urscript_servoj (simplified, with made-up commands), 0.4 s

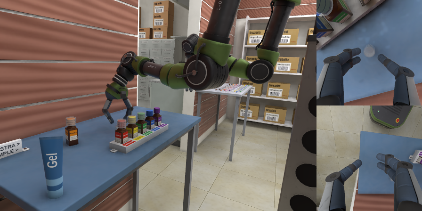R joints -13 3 113 -37 -104 -115, 477 -182 945, -3 6 -100, -42 90 7, 34, tips 0 -26 145, 12 25 147, -12 25 147. L joints -3 6 92 -34 -85 -112, 524 256 843, -3 -5 -100, 40 92 -6, 39, tips 0 29 145, 12 -27 146, -12 -28 146. Torso joints 686. Base. Camera -155 765 1091, 66 -72 -22, -74 -68 4
right: servoj([-0.2343, 0.0533, 1.9764, -0.6382, -1.8217, -2.0020])
right: rq_move(186)
right: set_thumb([0.000, -0.026, 0.145])
right: set_index([0.012, 0.025, 0.147])
right: set_middle([-0.012, 0.025, 0.147])
left: servoj([-0.0450, 0.1058, 1.6105, -0.5995, -1.4809, -1.9529])
left: rq_move(176)
left: set_thumb([0.000, 0.029, 0.145])
left: set_index([0.012, -0.027, 0.146])
left: set_middle([-0.012, -0.028, 0.146])
set_torso([0.686])
set_base([0.000, 0.000, 0.0000])

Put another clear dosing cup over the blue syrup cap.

right: set_index([0.012, 0.026, 0.146])
left: servoj([-0.0460, 0.0981, 1.6036, -0.6001, -1.4555, -1.9449])
left: set_index([0.012, -0.028, 0.146])
